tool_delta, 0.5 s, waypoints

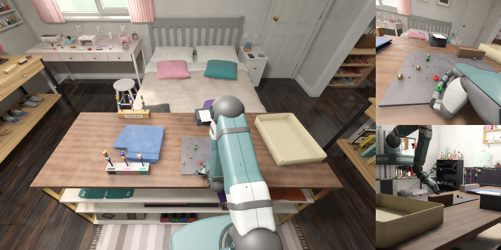R 72 850 469, -45 87 23, 45 0 89, 3, tips 18 33 106, 18 58 108, 7 44 67. Base. Head -8 47. Camera 1680, 0 72 70, 100 0 0

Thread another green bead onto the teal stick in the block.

R584474465508500485497t500501499i501497498m500501498 B500500500
